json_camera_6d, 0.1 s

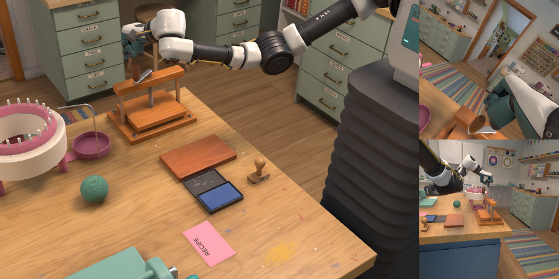R -238 -242 1417, -32 62 71, -63 -70 33, 0, tips 21 44 81, 17 48 125, 6 43 74, -10 40 67, -22 39 60. Camera 946, 2 -79 -62
{"arm": {"position": [-0.238, -0.242, 1.417], "rotation": [-0.707, 0.343, -0.618, -0.631, -0.701, 0.333], "gripper": 0.000, "thumb": [0.021, 0.044, 0.081], "index": [0.017, 0.048, 0.125], "middle": [0.006, 0.043, 0.074], "ring": [-0.010, 0.040, 0.067], "little": [-0.022, 0.039, 0.060]}}

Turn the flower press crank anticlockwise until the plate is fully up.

{"arm": {"position": [-0.230, -0.221, 1.419], "rotation": [-0.707, 0.342, -0.619, -0.630, -0.702, 0.332], "gripper": 0.000, "thumb": [0.021, 0.044, 0.081], "index": [0.017, 0.048, 0.125], "middle": [0.006, 0.043, 0.074], "ring": [-0.010, 0.040, 0.067], "little": [-0.022, 0.039, 0.060]}}
